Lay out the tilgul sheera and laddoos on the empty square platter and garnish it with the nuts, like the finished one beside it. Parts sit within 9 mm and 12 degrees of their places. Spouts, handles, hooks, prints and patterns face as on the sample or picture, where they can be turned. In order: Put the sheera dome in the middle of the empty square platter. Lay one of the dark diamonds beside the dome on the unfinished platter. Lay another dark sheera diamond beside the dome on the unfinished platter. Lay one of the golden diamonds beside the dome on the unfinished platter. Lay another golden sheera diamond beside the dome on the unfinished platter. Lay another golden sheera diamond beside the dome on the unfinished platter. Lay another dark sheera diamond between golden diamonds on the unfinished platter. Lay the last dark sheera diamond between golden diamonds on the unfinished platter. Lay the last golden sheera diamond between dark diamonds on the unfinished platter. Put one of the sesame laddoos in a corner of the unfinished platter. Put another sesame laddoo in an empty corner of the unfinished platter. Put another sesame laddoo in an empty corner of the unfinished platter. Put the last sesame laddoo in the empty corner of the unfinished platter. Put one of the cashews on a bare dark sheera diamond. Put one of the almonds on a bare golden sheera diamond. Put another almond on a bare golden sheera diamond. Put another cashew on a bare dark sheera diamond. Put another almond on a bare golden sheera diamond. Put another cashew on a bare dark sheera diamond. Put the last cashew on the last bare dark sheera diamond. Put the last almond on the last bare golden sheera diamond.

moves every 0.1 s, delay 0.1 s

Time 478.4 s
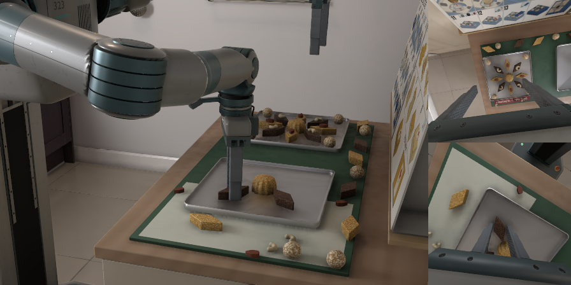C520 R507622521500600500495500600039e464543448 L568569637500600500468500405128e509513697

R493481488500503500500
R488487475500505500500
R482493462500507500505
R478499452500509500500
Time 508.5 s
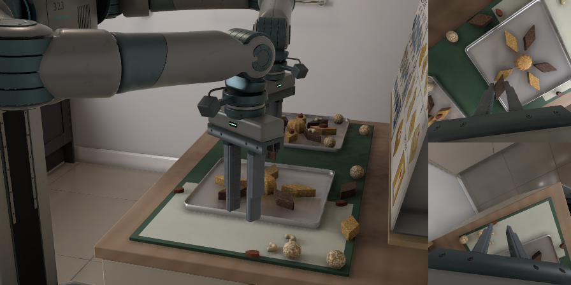C520 R508606467500600500437500577038e434533425 L525613552500600500433500426029e531529637

L471517482500497500500
L484517491
L495511498
L498505501
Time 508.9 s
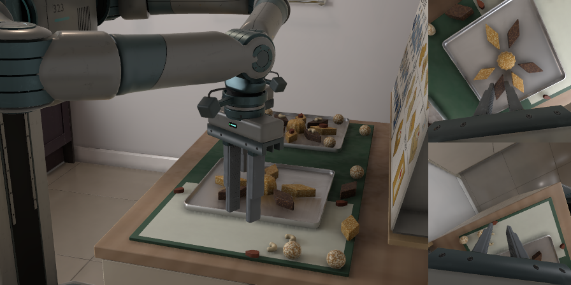C520 R508606466500600500437500577038e434534425 L515618546501600500436501423029e531532627

hold
hold
L500499501
hold
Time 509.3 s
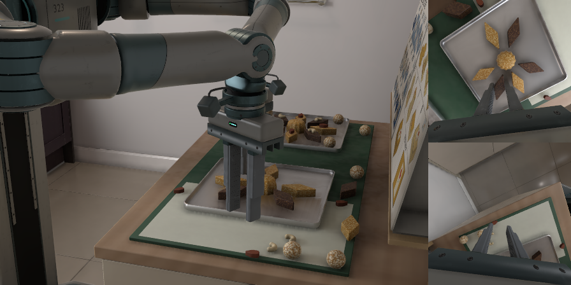C520 R508606467500600500437500577038e434533425 L515619546500600500436500423029e531533627

hold
L500499502
L500499503
hold
L500499502
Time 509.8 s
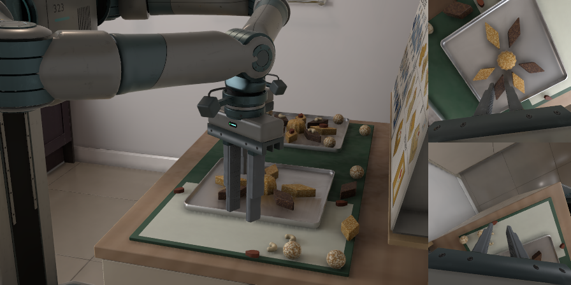C520 R508606467500600500437500577038e433534425 L515619546500600500436500423029e531533627

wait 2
L500504501
L500508500
L499510500
L499508500
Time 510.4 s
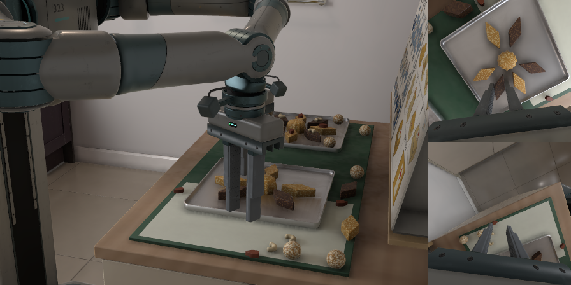C520 R508606467500600500437500577038e433534425 L515621546500600500436500423029e531534627

L499505501
L499502501500501500509
hold
hold
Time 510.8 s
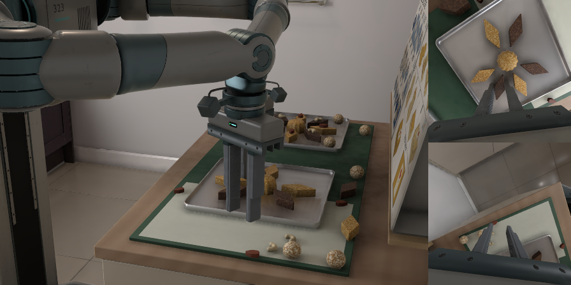C520 R508606467500600500437500577038e433533425 L515623546500600500435500424033e531535627

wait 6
L499499501
hold
hold
R503499504500499500500 L499490501
R508500509500498500505 L499480501
R518502521500495500500 L501467502
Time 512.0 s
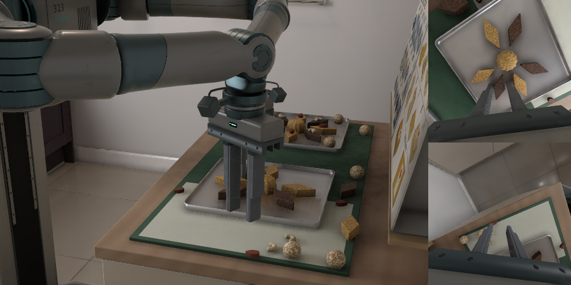C520 R508606467500600500436500577038e434534425 L515622546500600500435500424038e531535627

R528504532500492500500 L504460507
R538505542499489500500 L512459517
R543506547499487500500 L521465528500501500500e499478532
R545507549500486500500 L529477539e498486541
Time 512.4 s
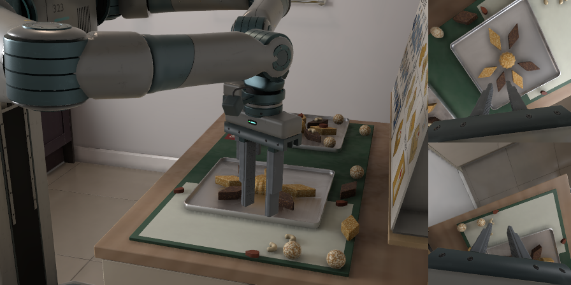C520 R517608476500600501430500571043e445535431 L517610548501600500435501424038e531528630

R545508549500486499500 L535488545500502500500e497495546
R545509548500487499500 L537496549e495500549
R545510548500487499500 L538499550500502500500
R545510548500487499500 L538500550500502500500
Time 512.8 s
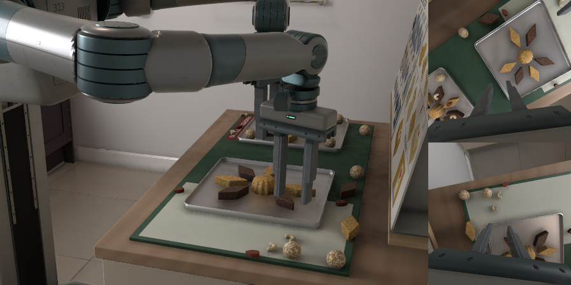C520 R534611493499600500419499558043e463537447 L529604562500600500433500425038e530524647

R545509548500486499500 L538500549500502500500
R545508548500486499500 L538501549500502500500
R544507547500487499500 L538502549e490503534
R542506544500488499500 L536503546501502499500
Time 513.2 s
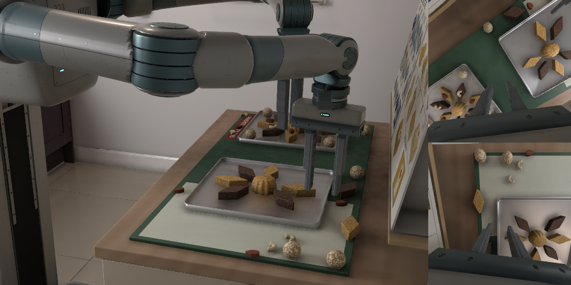C520 R551615510499600500410499543043e478540467 L543604580500600499432499427038e527526663

R537505540500489498500 L532503541
R527504529500491498500 L523502530
R516502517 L514501518
R507500506 L505500507
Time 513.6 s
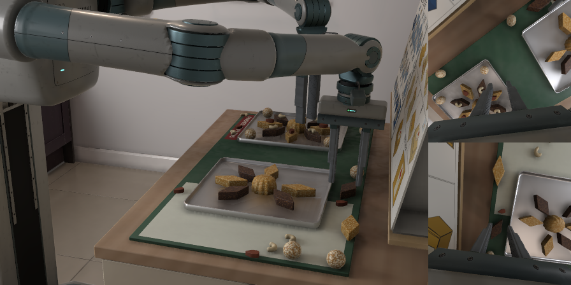C520 R566617525499600501405499530043e488542489 L556606595500600500430500428038e524527673

R502500500500499499500
R499499499 L499499500
L499499500500500500500
hold
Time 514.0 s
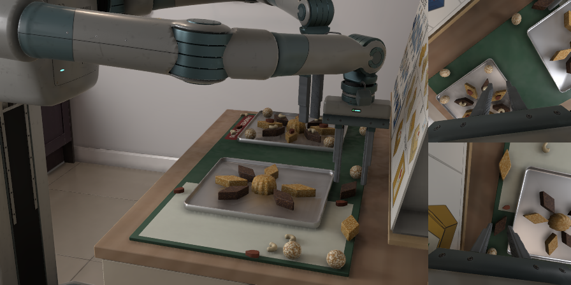C520 R568618526500600500404500528043e489542493 L558606597500600500430500428038e523527674

hold
hold
hold
R498499499 L498498498
R498499498 L498498497
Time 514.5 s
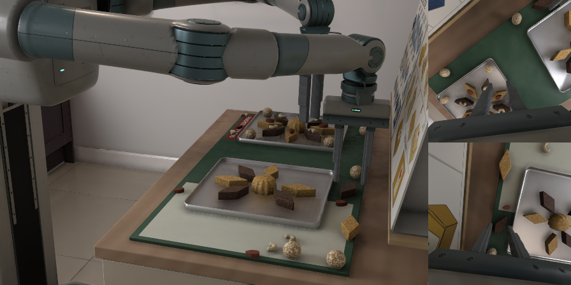C520 R568618527500600500404500528043e489542493 L558606597500600500430500428038e523527674

hold
hold
hold
R498505499
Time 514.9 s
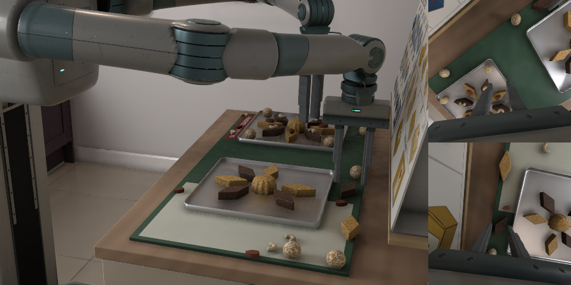C520 R568618526500600500404500528043e489542492 L558606596500600500430500428038e523527674

R498511499
R498514499
R498513499500500500497
R498509499
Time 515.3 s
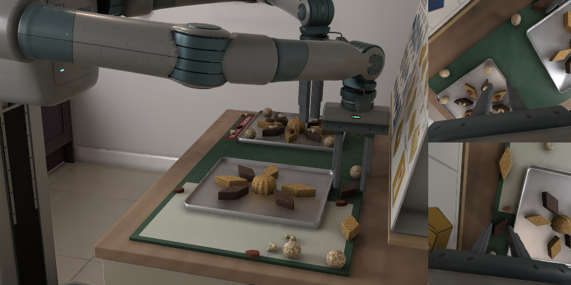C520 R568622526500600500404500528043e489544493 L558606596500600500430500428038e523527674

R498505499500500500497
hold
R498500500500500499497
R498499500
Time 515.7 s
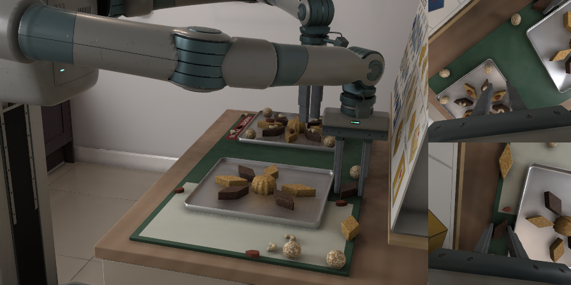C520 R568624526500600500404500528034e489545493 L558606596500600500430500428038e523527674

R498499499500500500497
hold
R499498500500500500497
hold
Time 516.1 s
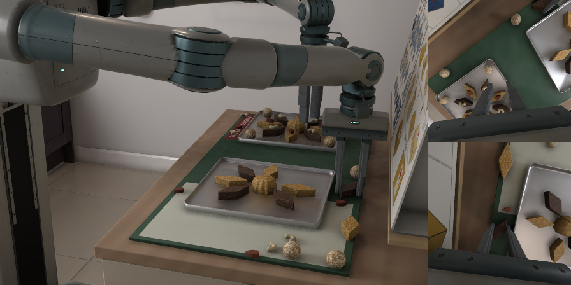C520 R568624526500600500404500528030e489545493 L558606596500600500430500428038e523527674

R499497500
R498491499
R497483499
R493476501500502500500
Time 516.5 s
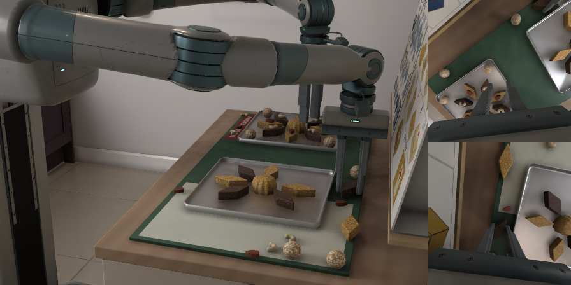C520 R568622526500600500404500528030e489545493 L558606596500600500430500428038e523527674

R487475504500505500500
R474482510500510500500
R461490514500516500500
R451497518501520500500
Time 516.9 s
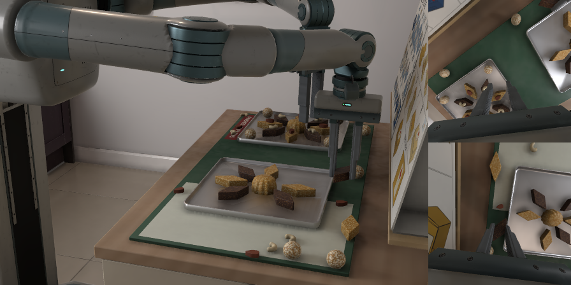C520 R562615528501600500407501536030e488540488 L558606597500600500430500428038e523527674

R447499519501522501500
R451502519501520501500
R459505516500517501500
R472510511500512501500
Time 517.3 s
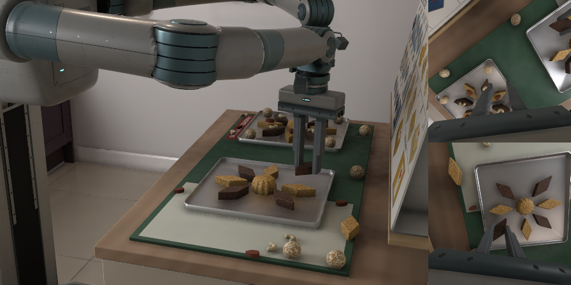C520 R545615535501600500419501558030e484540477 L557606596500600500430500428038e523527674

R484512506
R493509502
hold
R499500499
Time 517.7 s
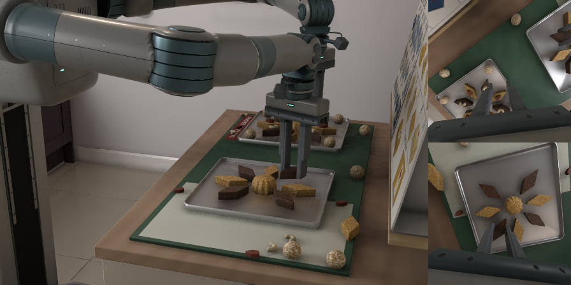C520 R540619538500600500424500564030e483542475 L558606596500600500430500428038e523527674

hold
hold
R499504499
R498508499500501500500
R498510499
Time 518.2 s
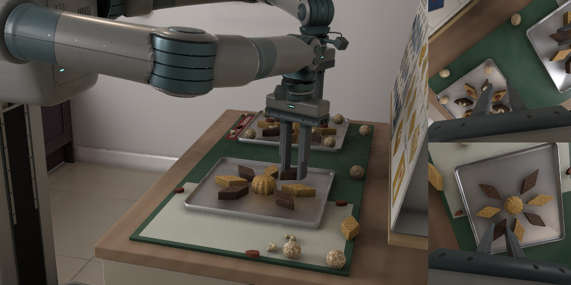C520 R540620538500600500423500564030e483543475 L557606596500600500430500428038e523527674

R499508499
R499505499
R499502499500500499509
hold
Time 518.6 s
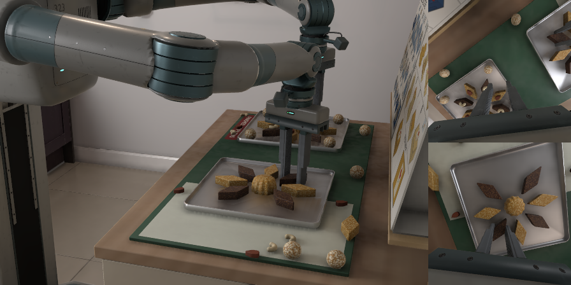C520 R540623537500600500424500565030e482545475 L558606596500600500430500428038e523527674

hold
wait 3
R499492500
R499484500
R499479499e502486501
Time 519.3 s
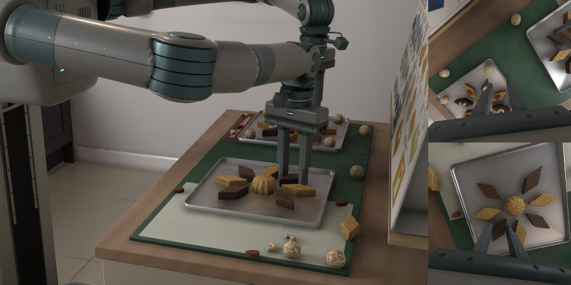C520 R540623537500600500424500565039e482545475 L558606596500600500430500428038e523527674

R499479496500499500500
R503485486500497500500
R508493474500494500508
R515498458500491500500
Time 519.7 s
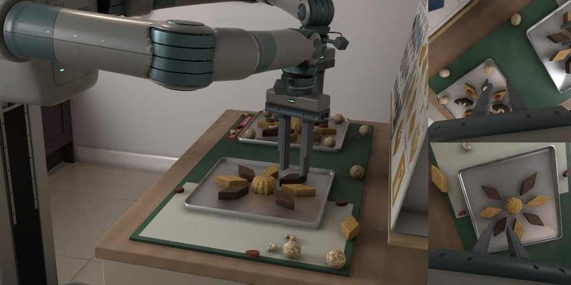C520 R540616536500600500423501564039e482540474 L557606597500600500430500428038e523527674

R519499447500488500500
R522499439500486500500
R522500437500485500500
R523501436500485500500
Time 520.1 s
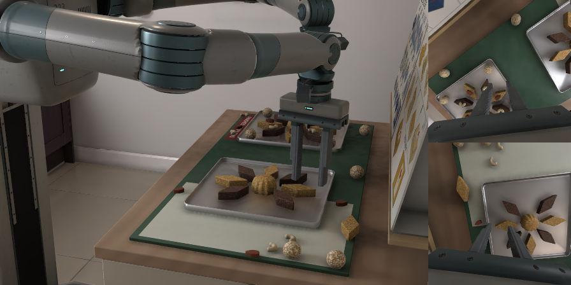C520 R546616519500600500415500553047e479539467 L558606596500600500430500428038e523527674

R522503437500485500500
R521503440500486499500
R519504447499487499500
R514503461499491499500
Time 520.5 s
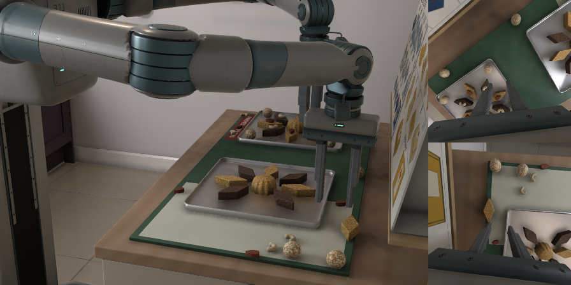C520 R555617496499600501407499536047e476540463 L558606596500600500430500428038e523527674

R508502476499494499500
R503501489
hold
R499499499500500500500
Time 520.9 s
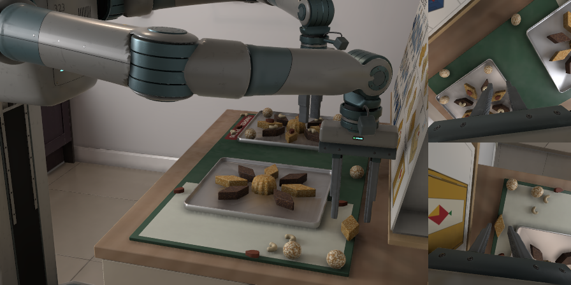C520 R559618485500600500404500528047e476541463 L558606596500600500430500428038e523527674

hold
hold
R499505501
R498511501
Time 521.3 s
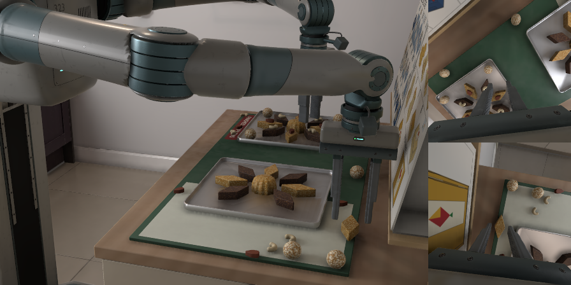C520 R559618485500600500404500528047e476541463 L557606596500600500430500428038e523527674

R498514501
R499512500500501500497
R499509500
R498505500500500500497
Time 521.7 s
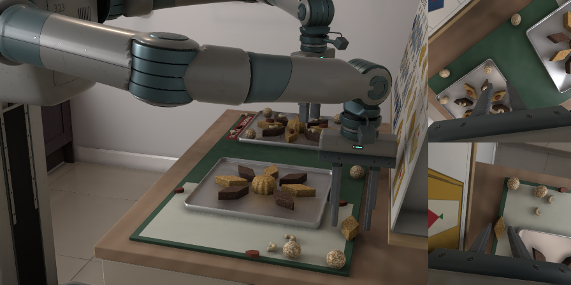C520 R559622485500600500404500528044e476543464 L558606596500600500430500428038e523527674

R498502500
R499500500500500499497
hold
R499499500500500500497
